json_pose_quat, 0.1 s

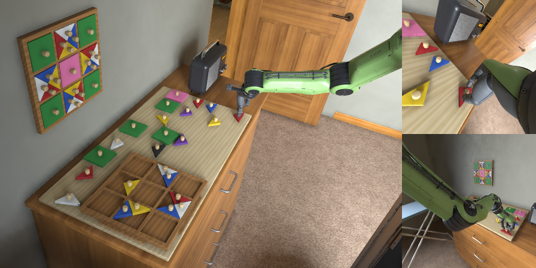R 391 -563 44, -1 -1 -100, -15 -99 1, 12, tips 15 28 124, 15 66 126, 6 44 74, -10 40 66. Base. Camera 729 561 802, -14 -78 -61, -99 9 11
{"arm": {"position": [0.391, -0.563, 0.044], "rotation": [0.004, 0.997, -0.075, -0.003], "gripper": 0.012, "thumb": [0.015, 0.028, 0.124], "index": [0.015, 0.066, 0.126], "middle": [0.006, 0.044, 0.074], "ring": [-0.010, 0.040, 0.066]}, "base": [0.000, 0.000, 0.000]}

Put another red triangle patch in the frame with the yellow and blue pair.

{"arm": {"position": [0.391, -0.563, 0.039], "rotation": [0.003, 0.997, -0.073, -0.001], "index": [0.016, 0.065, 0.126], "ring": [-0.010, 0.040, 0.065]}}
